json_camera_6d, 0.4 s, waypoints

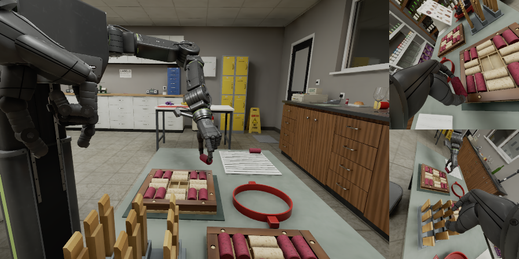R -140 13 210, -1 98 21, 64 -15 75, 15, tips 12 20 104, 13 60 105, 5 36 62, -9 34 55, -18 32 50. L 35 84 629, -1 98 21, -40 -19 90, 29, tips 13 -11 105, 13 -67 105, 5 -38 53, -9 -35 48, -18 -35 43. Base. Camera 301, 2 -98 -21
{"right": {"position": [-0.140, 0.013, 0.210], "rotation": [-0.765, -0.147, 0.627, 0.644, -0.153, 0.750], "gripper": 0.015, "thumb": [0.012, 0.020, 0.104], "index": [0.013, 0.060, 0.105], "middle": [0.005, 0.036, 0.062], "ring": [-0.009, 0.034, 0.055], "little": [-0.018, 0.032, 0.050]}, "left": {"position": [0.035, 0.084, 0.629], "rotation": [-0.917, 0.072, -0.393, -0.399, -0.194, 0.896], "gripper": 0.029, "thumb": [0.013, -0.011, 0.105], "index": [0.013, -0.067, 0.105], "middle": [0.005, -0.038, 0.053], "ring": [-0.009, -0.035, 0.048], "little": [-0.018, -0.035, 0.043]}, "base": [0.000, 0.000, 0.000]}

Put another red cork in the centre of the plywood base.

{"right": {"position": [-0.140, 0.013, 0.209], "rotation": [-0.765, -0.148, 0.627, 0.644, -0.154, 0.750], "gripper": 0.015, "thumb": [0.013, 0.020, 0.104], "index": [0.013, 0.060, 0.105], "middle": [0.005, 0.036, 0.062], "ring": [-0.009, 0.034, 0.055], "little": [-0.017, 0.033, 0.049]}, "left": {"position": [-0.050, 0.106, 0.565], "rotation": [-1.000, -0.020, -0.004, 0.000, -0.208, 0.978], "gripper": 0.014, "thumb": [0.014, -0.027, 0.103], "index": [0.014, -0.051, 0.103], "middle": [0.005, -0.038, 0.053], "ring": [-0.009, -0.034, 0.048], "little": [-0.018, -0.035, 0.043]}, "base": [0.000, 0.000, 0.000]}
